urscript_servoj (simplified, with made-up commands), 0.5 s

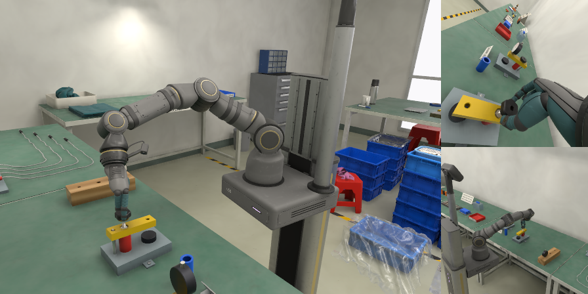R joints 30 54 51 67 -5 59 -71, 581 93 932, 0 0 -100, 26 97 0, 20, tips 13 17 104, 13 61 105, 5 38 53. Torso joints 510. Base. Camera 744 762 1324, -52 -79 -32, -84 54 3
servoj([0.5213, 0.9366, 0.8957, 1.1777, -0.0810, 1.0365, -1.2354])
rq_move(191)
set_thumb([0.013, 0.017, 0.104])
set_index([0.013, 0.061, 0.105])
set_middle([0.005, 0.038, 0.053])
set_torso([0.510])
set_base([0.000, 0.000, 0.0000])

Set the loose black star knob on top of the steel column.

servoj([0.5262, 0.9446, 0.8921, 1.1984, -0.0840, 1.0091, -1.2443])
rq_move(240)
set_thumb([0.014, 0.031, 0.101])
set_index([0.015, 0.048, 0.102])
set_middle([0.005, 0.037, 0.054])
set_base([0.000, 0.000, -0.0001])
